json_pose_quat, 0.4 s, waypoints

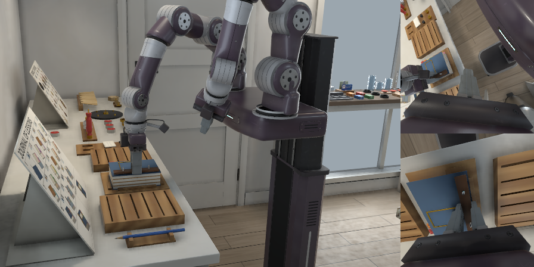R 440 25 932, 0 0 -100, 1 100 0, 21. L 242 98 1072, 3 -53 -85, -77 54 -36, 0. Base. Camera 645 1284 1426, -30 -91 -28, -95 30 3
{"right": {"position": [0.440, 0.025, 0.932], "rotation": [0.000, 0.006, 1.000, -0.002], "gripper": 0.021}, "left": {"position": [0.242, 0.098, 1.072], "rotation": [0.104, 0.410, -0.870, 0.253], "gripper": 0.000}, "base": [0.000, 0.000, 0.000]}

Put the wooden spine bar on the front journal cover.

{"right": {"position": [0.441, 0.024, 0.932], "rotation": [0.000, 0.006, 1.000, -0.003], "gripper": 0.040}, "left": {"rotation": [0.103, 0.410, -0.870, 0.253]}}
